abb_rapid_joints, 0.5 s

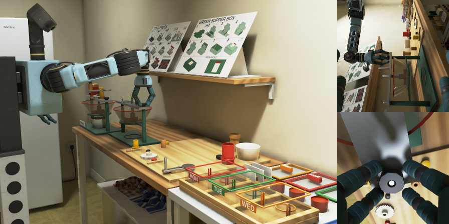R joints 108 45 -98 98 -77 93 -107, 482 -183 208, 0 0 -100, 94 -35 0, 22, tips 19 -19 131, 19 19 131, -19 19 131, -19 -19 131. L joints 71 129 -129 130 -13 76 39, 164 236 155, 21 -98 3, 3 -3 -100, 112, tips 19 66 131, 19 -66 131, -19 -66 131, -19 66 131. Torso joints 718. Base. Camera -420 -1678 448, 57 81 -16, 82 -57 -1
T_ROB_R: MoveAbsJ [107.8,44.6,-98.1,98.1,-77.0,92.8,-106.9], vmax, fine, tool0;
T_ROB_R: g_MoveTo 21.8;
T_ROB_R: Set_thumb [18.7,-19.0,131.2];
T_ROB_R: Set_index [18.6,18.9,131.2];
T_ROB_R: Set_middle [-18.6,18.7,131.2];
T_ROB_R: Set_ring [-18.6,-19.0,131.3];
T_ROB_L: MoveAbsJ [71.4,128.9,-128.5,130.2,-12.7,76.0,39.1], vmax, fine, tool0;
T_ROB_L: g_MoveTo 111.7;
T_ROB_L: Set_thumb [18.6,66.1,131.0];
T_ROB_L: Set_index [18.6,-66.1,131.1];
T_ROB_L: Set_middle [-18.6,-66.1,131.1];
T_ROB_L: Set_ring [-18.6,66.1,131.0];
Set_torso [718.5];
Set_base [0.0,0.0,0.0];

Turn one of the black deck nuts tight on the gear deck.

T_ROB_R: MoveAbsJ [105.1,44.8,-94.8,98.3,-78.9,94.4,-165.4], vmax, fine, tool0;
T_ROB_R: g_MoveTo 11.9;
T_ROB_R: Set_thumb [18.7,-14.0,131.2];
T_ROB_R: Set_index [18.6,13.9,131.2];
T_ROB_R: Set_middle [-18.6,13.7,131.2];
T_ROB_R: Set_ring [-18.6,-13.0,131.3];
T_ROB_L: MoveAbsJ [71.5,128.9,-128.6,130.1,-12.7,75.9,39.0], vmax, fine, tool0;
